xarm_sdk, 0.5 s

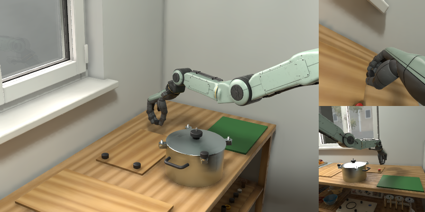R 877 -37 862, 0 0 -100, 100 4 0, 21, tips 19 34 148, 31 73 150, 8 75 150, -13 51 68. Base. Camera -448 1210 1662, 67 -64 -37, -68 -73 2
arm.set_servo_cartesian([877.2, -37.0, 862.1, -179.9, -0.1, 92.2])
arm.set_gripper_position(156)
arm.move_thumb(19.1, 33.6, 148.4)
arm.move_index(30.8, 72.6, 150.4)
arm.move_middle(8.1, 75.2, 149.9)
arm.move_ring(-13.3, 50.6, 67.9)
base.move(0.0, 0.0, 0.0)

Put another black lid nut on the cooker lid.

arm.set_servo_cartesian([877.7, -37.1, 907.7, -179.9, -0.1, 92.2])
arm.set_gripper_position(47)
arm.move_thumb(20.1, 42.3, 146.5)
arm.move_index(29.8, 66.9, 148.6)
arm.move_middle(8.0, 71.3, 148.6)
arm.move_ring(-13.8, 51.5, 67.5)
base.move(0.1, 0.0, 0.0)
